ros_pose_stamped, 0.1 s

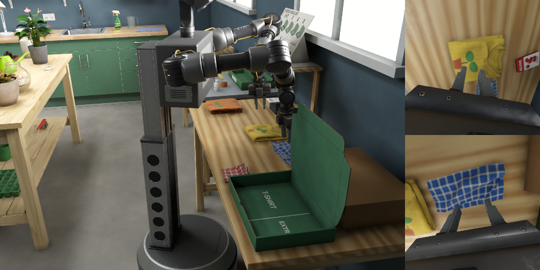R 506 -5 914, 7 3 -100, 40 -92 0, 55. L 369 243 971, 8 3 -100, 100 0 8, 28. Base. Camera 459 -1657 1658, -19 89 -41, 98 20 -2
right_pose: {position: {x: 0.5062, y: -0.0047, z: 0.9143}, orientation: {x: -0.978, y: -0.205, z: -0.039, w: 0.006}}
right_gripper: {position: 0.0552}
left_pose: {position: {x: 0.3687, y: 0.2433, z: 0.9707}, orientation: {x: 0.706, y: 0.706, z: 0.040, w: 0.019}}
left_gripper: {position: 0.0279}
base: {forward: 0.0000, left: 0.0000, turn_left: 0.000}

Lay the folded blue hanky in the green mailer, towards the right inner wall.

right_pose: {position: {x: 0.5119, y: 0.0026, z: 0.9025}, orientation: {x: -0.978, y: -0.208, z: -0.030, w: 0.004}}
left_pose: {position: {x: 0.3687, y: 0.2435, z: 0.9707}, orientation: {x: 0.706, y: 0.706, z: 0.040, w: 0.019}}
base: {forward: -0.0002, left: 0.0000, turn_left: 0.000}
